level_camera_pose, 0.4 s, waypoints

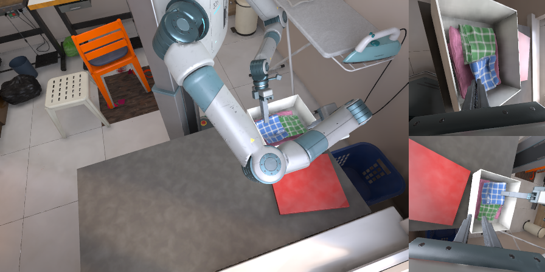R 388 857 543, -12 93 36, -28 -37 88, 30. L 238 988 702, 17 84 -52, 25 -55 -80, 4. Base. Camera 1048, -6 85 53, 100 7 0
R597714386488593536472463588030 L560747426517584448525445420004 B500500500

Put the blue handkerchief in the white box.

L559748426517584448525445420013
